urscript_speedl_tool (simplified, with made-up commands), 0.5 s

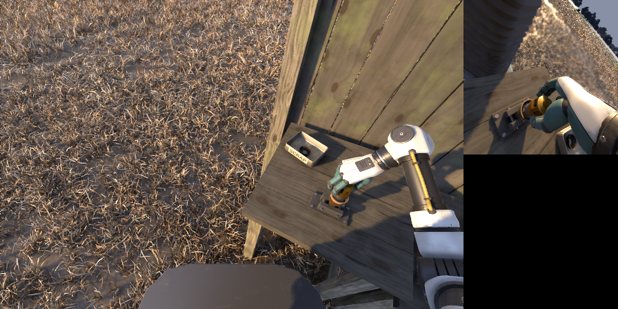R 360 595 330, 0 100 1, -100 0 -9, 46, tips 16 16 124, 24 77 126, 6 77 125, -10 40 66, -22 39 60. Base. Camera 737, 0 78 62, 100 0 0

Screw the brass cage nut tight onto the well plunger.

speedl(in_tool([0.000, -0.001, -0.001, -0.01, 0.00, -0.02]), a=5)
rq_move(134)
set_thumb([0.000, 0.000, 0.000])
set_index([0.000, 0.000, 0.000])
set_middle([0.000, 0.000, 0.000])
set_ring([0.000, 0.000, 0.000])
set_little([0.000, 0.000, 0.000])
set_base([0.000, 0.000, 0.000])
